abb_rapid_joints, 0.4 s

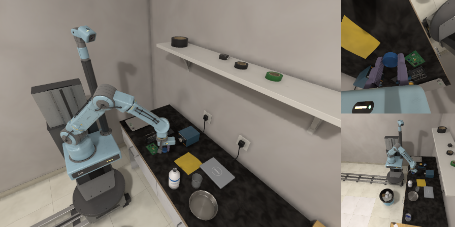R joints -40 38 20 99 -35 54 -98, 383 421 147, 4 -2 -100, -44 -90 0, 31. Torso joints 449. Camera 966 73 919, -67 46 -59, 55 83 2
MoveAbsJ [-39.6,38.3,20.3,98.5,-35.2,54.1,-97.7], vmax, fine, tool0;
g_MoveTo 31.2;
Set_torso [448.9];

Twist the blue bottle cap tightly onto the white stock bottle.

MoveAbsJ [-27.1,37.5,29.6,94.6,-44.7,56.6,-141.1], vmax, fine, tool0;
g_MoveTo 0.0;
